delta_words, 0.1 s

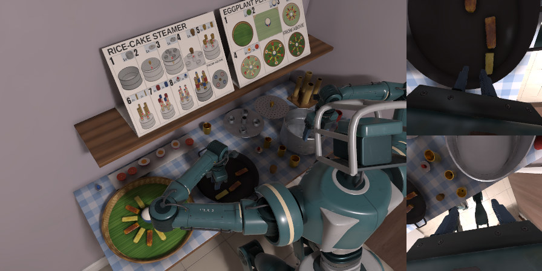R 454 903 829, 1 100 0, 95 0 32, 76. L 54 1036 686, 0 100 0, 35 0 -94, 27. Base. Camera 1090, 0 74 67, 100 0 0

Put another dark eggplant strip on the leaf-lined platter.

R right 0 tipaway 0 L right 43 down 1 away 30 ccw 3 B500500500
